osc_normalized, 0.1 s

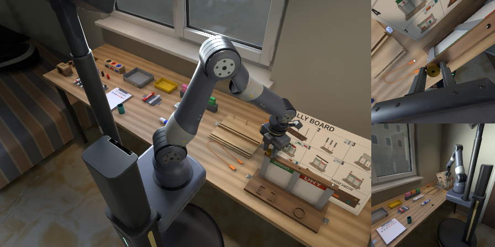R 358 -272 976, 0 0 -100, -41 -91 0, 33. Base. Camera -342 -416 1792, 54 45 -71, 61 -79 -4

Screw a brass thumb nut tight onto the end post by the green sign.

[-0.003, -0.004, 0.005, 0.001, 0.000, 0.330, 0.24, 0.000, 0.000, 0.000]
